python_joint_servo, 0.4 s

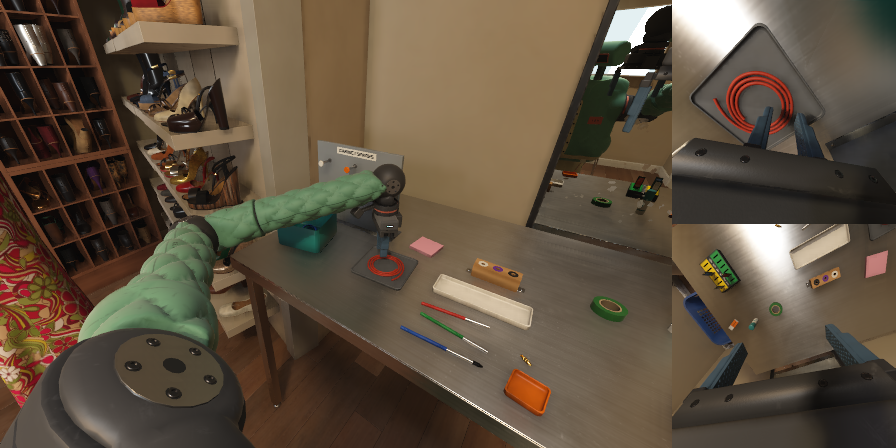R joints 120 12 -101 65 -62 98 -128, 878 52 412, 0 0 -100, 0 100 0, 110. L joints 47 68 -40 110 79 -103 -3, 688 494 39, 0 0 -100, 61 79 0, 31. Torso joints 579. Camera 125 73 514, 59 64 -49, 74 -67 0
right.servo_j([2.090, 0.216, -1.760, 1.143, -1.085, 1.713, -2.227])
right.gripper.move(0.110)
left.servo_j([0.826, 1.184, -0.703, 1.922, 1.374, -1.803, -0.055])
left.gripper.move(0.031)
torso.move(0.579)

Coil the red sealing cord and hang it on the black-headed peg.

right.servo_j([2.091, 0.217, -1.760, 1.145, -1.085, 1.713, -2.226])
left.servo_j([0.803, 1.176, -0.712, 1.908, 1.348, -1.772, -0.066])
